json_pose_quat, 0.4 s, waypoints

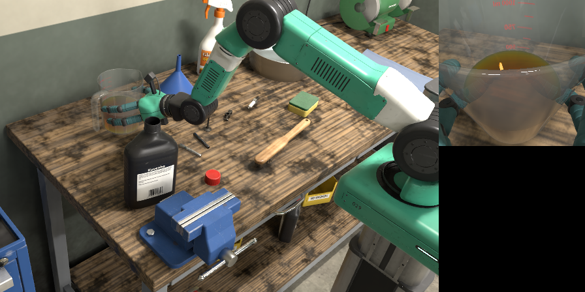R 246 -718 67, 27 -88 -38, -96 -29 0, 111, tips 18 -61 147, 18 66 148, -18 61 148, -18 -57 147. Camera 879 199 804, -60 -52 -61, -72 69 12
{"arm": {"position": [0.246, -0.718, 0.067], "rotation": [0.330, 0.667, -0.494, 0.449], "gripper": 0.111, "thumb": [0.018, -0.061, 0.147], "index": [0.018, 0.066, 0.148], "middle": [-0.018, 0.061, 0.148], "ring": [-0.018, -0.057, 0.147]}}

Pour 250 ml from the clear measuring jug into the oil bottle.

{"arm": {"position": [0.247, -0.718, 0.081], "rotation": [0.331, 0.668, -0.492, 0.449], "gripper": 0.096, "thumb": [0.018, -0.028, 0.146], "index": [0.018, 0.018, 0.149], "middle": [-0.018, 0.011, 0.143], "ring": [-0.018, -0.007, 0.140]}}
